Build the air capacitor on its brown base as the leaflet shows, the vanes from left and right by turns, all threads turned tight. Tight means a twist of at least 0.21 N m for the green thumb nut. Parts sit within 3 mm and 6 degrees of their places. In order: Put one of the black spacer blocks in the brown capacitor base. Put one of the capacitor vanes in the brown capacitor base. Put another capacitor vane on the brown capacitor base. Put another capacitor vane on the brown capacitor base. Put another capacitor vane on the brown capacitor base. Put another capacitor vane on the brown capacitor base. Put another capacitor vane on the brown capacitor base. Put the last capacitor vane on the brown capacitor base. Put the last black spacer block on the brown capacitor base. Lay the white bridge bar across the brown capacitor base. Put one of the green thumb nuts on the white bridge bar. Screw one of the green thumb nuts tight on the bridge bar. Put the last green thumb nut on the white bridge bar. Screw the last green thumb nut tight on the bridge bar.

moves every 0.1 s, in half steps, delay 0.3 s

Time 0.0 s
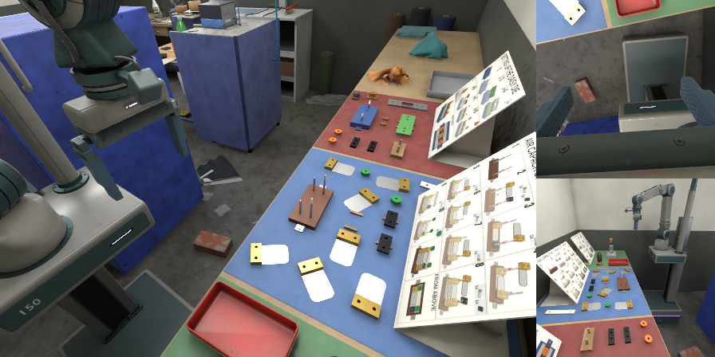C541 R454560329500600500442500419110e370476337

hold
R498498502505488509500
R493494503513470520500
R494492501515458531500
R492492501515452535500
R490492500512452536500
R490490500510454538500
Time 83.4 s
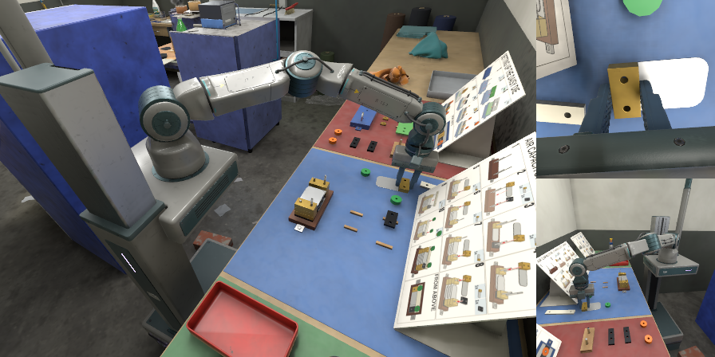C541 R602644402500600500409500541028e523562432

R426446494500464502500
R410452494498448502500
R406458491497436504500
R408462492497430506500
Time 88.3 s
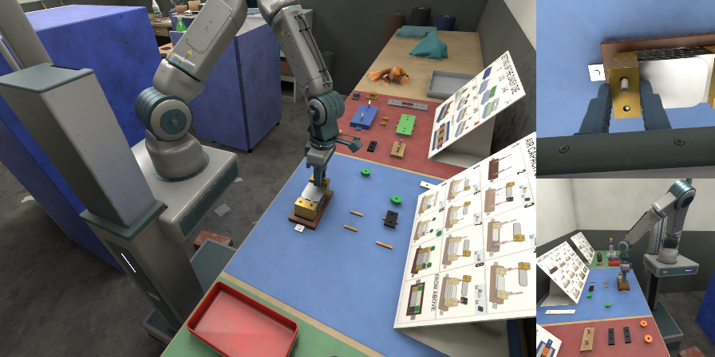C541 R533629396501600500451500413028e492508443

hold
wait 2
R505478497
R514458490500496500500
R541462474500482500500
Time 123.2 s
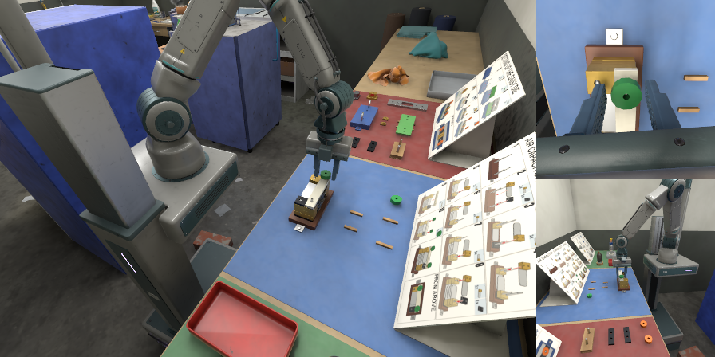C541 R537623394500600500595500470039e489499428

R498500500500450500500
R500500500500472500475
R500498500500488500500
hold
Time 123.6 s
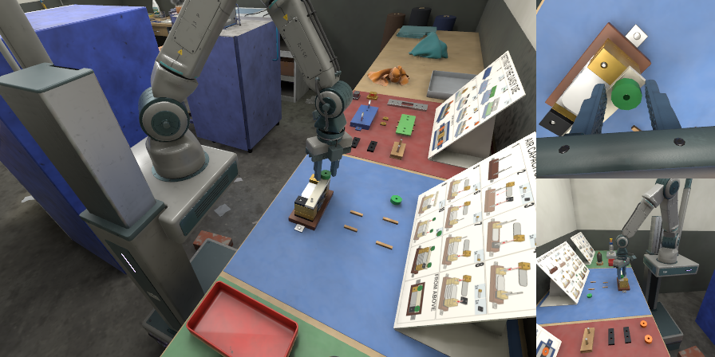C541 R537623394500600500593500536039e488496420

hold
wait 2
R498500500500550500500e502508525
R498500500500598500500
R498500500500618500500
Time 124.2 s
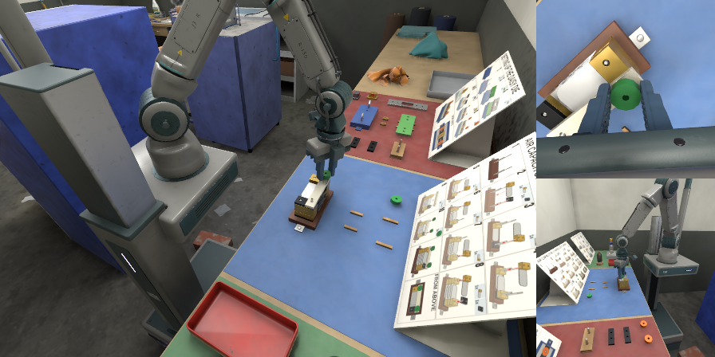C541 R537623394500600500590500543029e488495418

R498500500500620500500e507518548
R498498500500622500500
R498498500500622500500e506524552
R498498500500622500500
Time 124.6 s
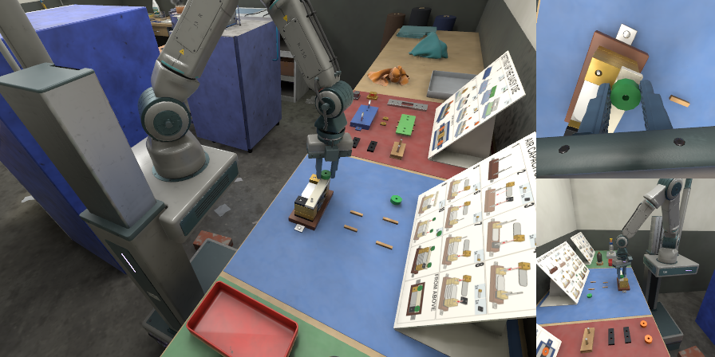C541 R537623394500600500599500489029e488497425

R498498500500620500500e506530550
R498498500500620500500
R498498500500622500500e506534550
R498498502500622498500
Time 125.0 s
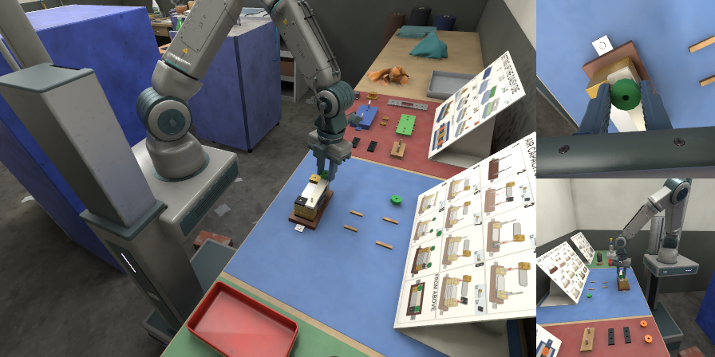C541 R537623394500600500554500416029e490502435

R498498502500620498500e505536547
R498498502502620500500
R498498502502620500500e506540541
R498498502502620498500
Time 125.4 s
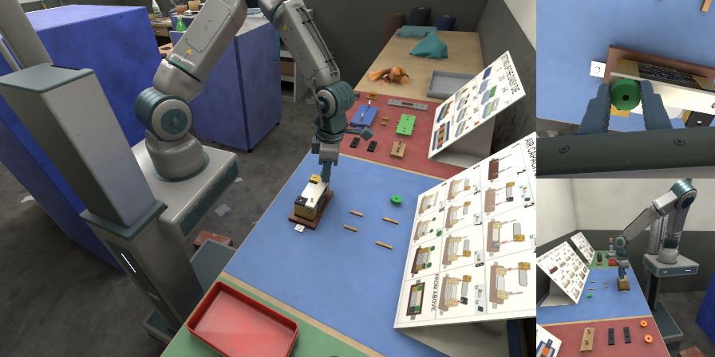C541 R537623394500600500469500405029e491509445

R498498502500620498500e504540537
R500498502500620498500
R500498502502620498500e505540531
R500498502502620498500
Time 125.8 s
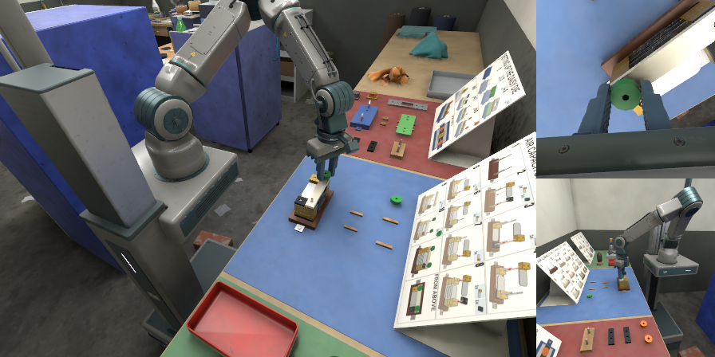C541 R537623394500600500407500464029e493517454

R499498504500620498500
R500498502500618500500e502536525
R500498502500614500500
R500498502500598500500e503530519
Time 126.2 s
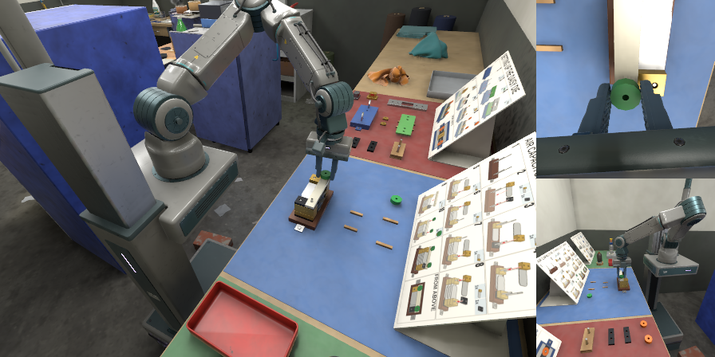C541 R537623394500600500413500550029e494526460

R500498502500576498500
R500498502500550498500
R500498502500528500510
R500498502500512500500
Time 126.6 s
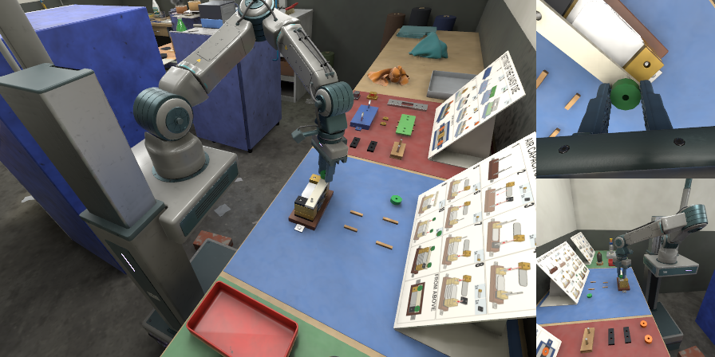C541 R537623394500600500476500597029e495533464

hold
R500500500
R500500500500492500500
R500500500500450500500e499490494
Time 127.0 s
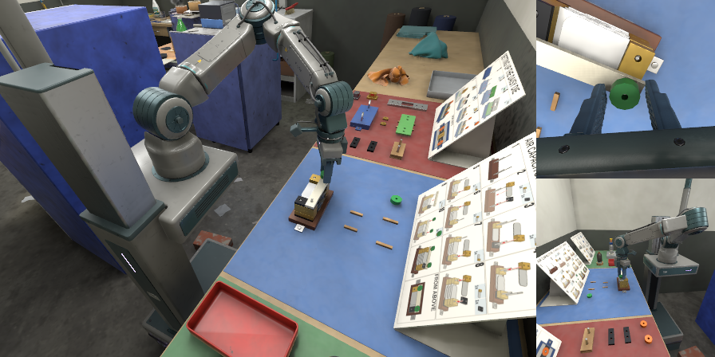C541 R537623394500600500502500600039e495534466

R500500500500406502500
R500500498500384502500e499472484
R500500498500380500500
R500500500500378500500
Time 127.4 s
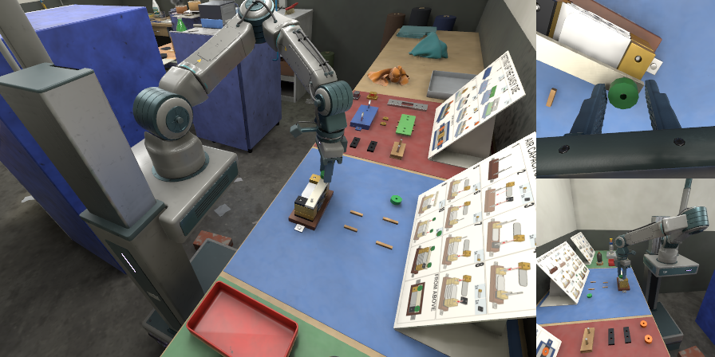C541 R537623394500600500487500599039e494533465

R500498500500378500500e494462477
R500498500500380500500
R498500500498380500500
R500500500498380500500e493460468
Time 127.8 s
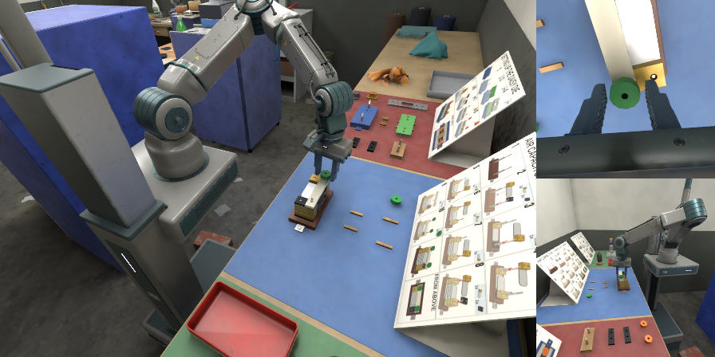C541 R537623394500600500416500554039e494526460

R500500500500378500500e495464469
R500498500500378502500
R500498500500380502500
R500498500500380500500e494464459
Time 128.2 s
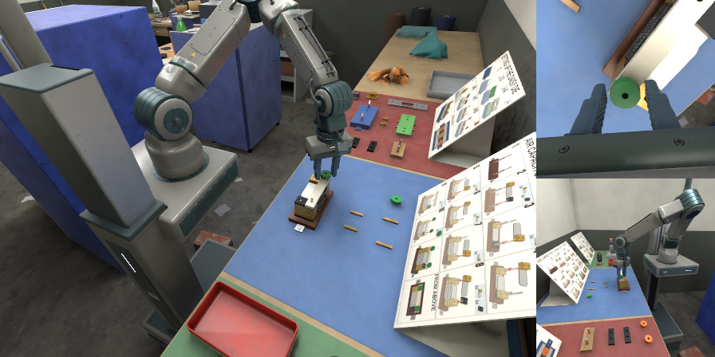C541 R537623394500600500405500468039e492517454

R500500500500380500500
R498500500498380500500
R498500498498380500500e493468454
R500500500500378500500
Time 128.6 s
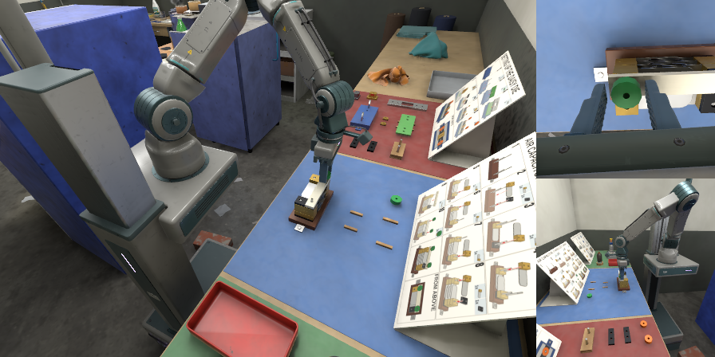C541 R537623394500600501465500406039e491509446

R500500500500378500500e495474455
R500498498500380500500
R498498500498380500500
R500500500498380500500
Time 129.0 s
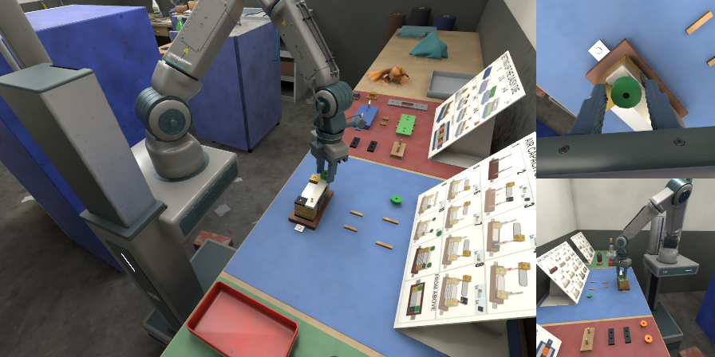C541 R537623394500600500552500414039e490502436

R500500500500384502500e494484459
R500500500500402502500
R500500500500424500500
R500500500500452500500
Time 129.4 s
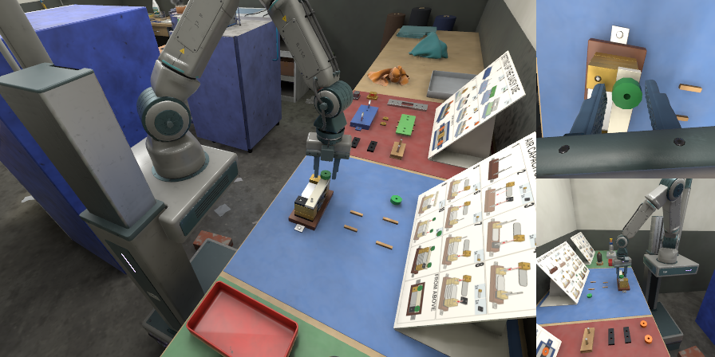C541 R537623394500600500599500487039e488497425

R500498500500472500475
hold
R498500500500496500500
hold
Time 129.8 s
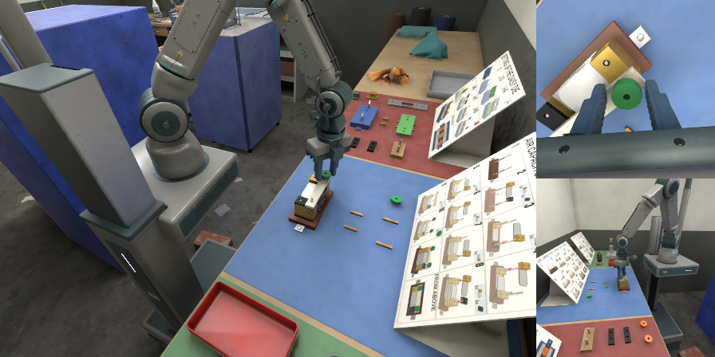C541 R537623394499600500590501543039e488496419

hold
hold
R498500500500550500500e502506523
R498500500500598498500
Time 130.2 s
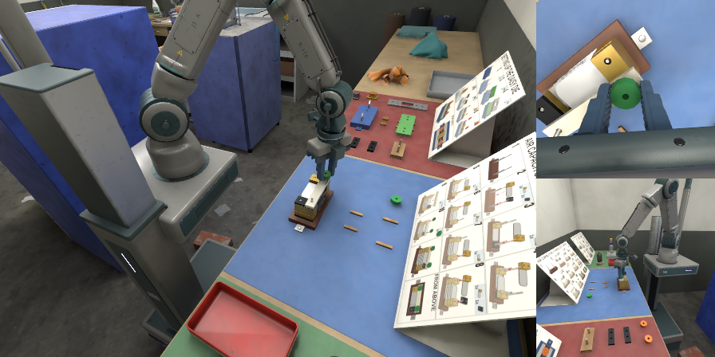C541 R537623394500600500587501549028e488495419

R498500500500618498500e505516547
R498500500502620500500
R498500500502620500500
R498500500500620500500e506524550
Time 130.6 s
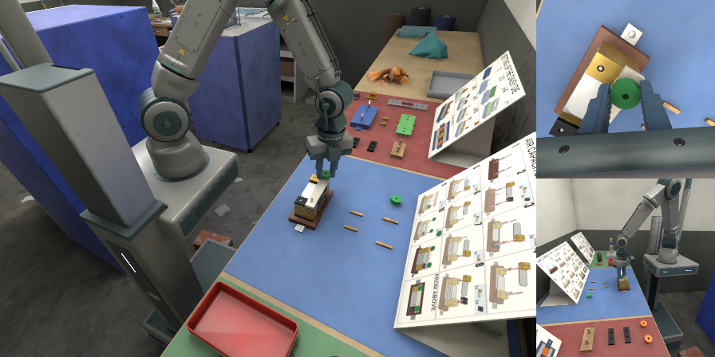C541 R537623394500600500600500506028e488496422

R498500500500620500500
R498500502500620500500
R498500502500620500500e508532554
R498500502500620500500
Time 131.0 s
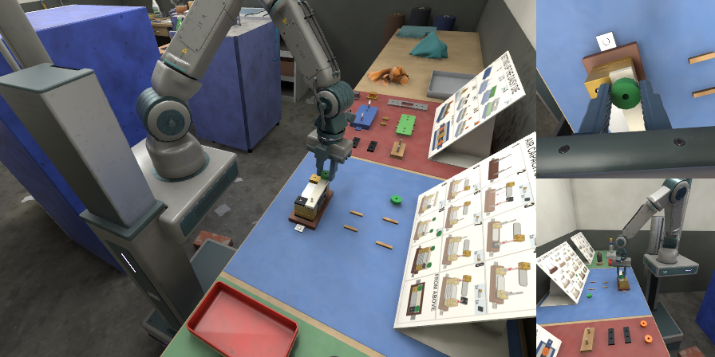C541 R537623394500600500568500427028e489501432

R498500502500620500500
R498498502502618500500e507540548
R498498502502618500500
R498500502500620500500
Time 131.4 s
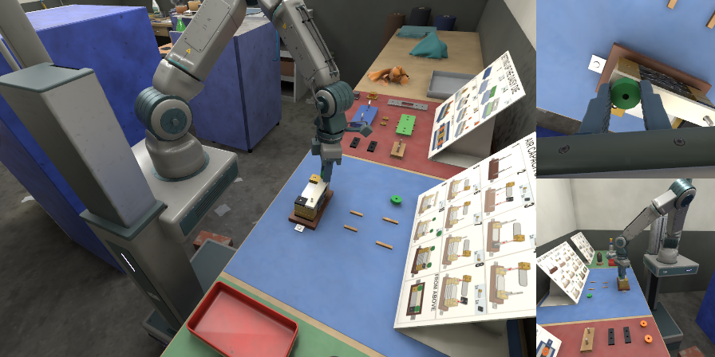C541 R537623394500600500487500401028e491507442

R500500502500620500500e506540539
R500500502502620500500
R500500502502618500500e507542533
R500500500500618498500
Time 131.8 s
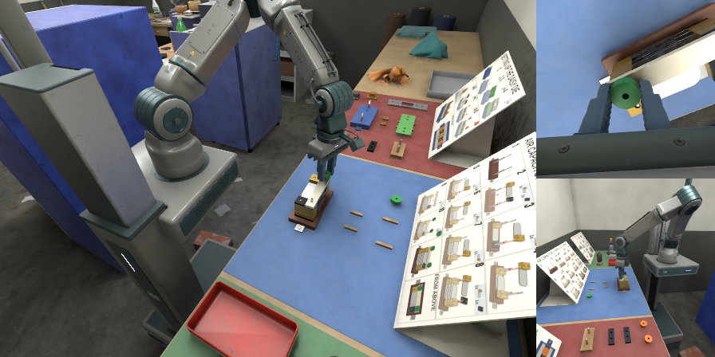C541 R537623394500600500415500447028e492515452

R500500500500618498500e504540529
R498500500500616498500
R498500500500598498500
R498500502500574500500e501524516
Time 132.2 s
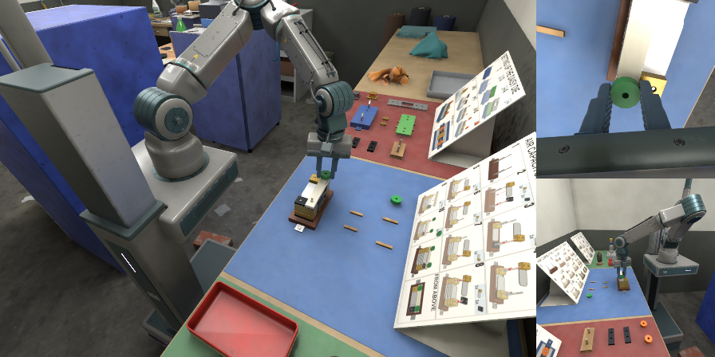C541 R537623394500600500405500531027e493523459

R498500502500548500500
R498500502500528500512
R498500502500514500500
hold
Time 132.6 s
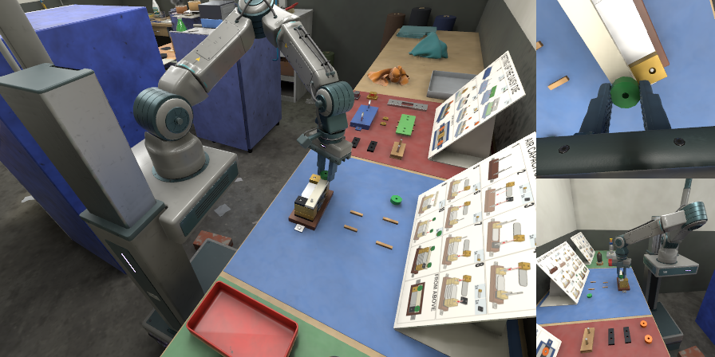C541 R537623394500600500443500582027e494530463

hold
R500500500500490500500
R500498500500452500500e499486494
R500498498500410500500
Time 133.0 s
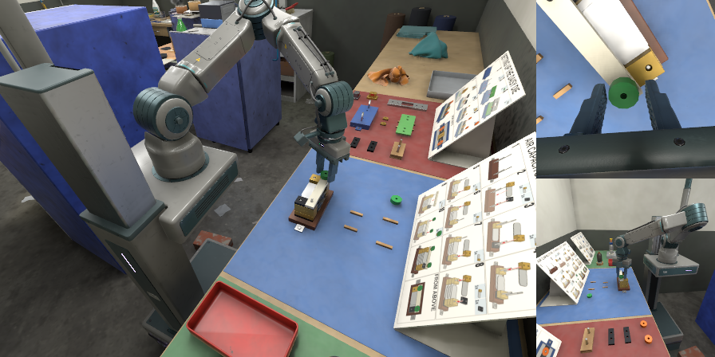C541 R537623394500600500451500587039e494531464

R500500498500388500500e495466479
R500500500500382500500
R500500500498382500500e494464475
R500500500498384500500
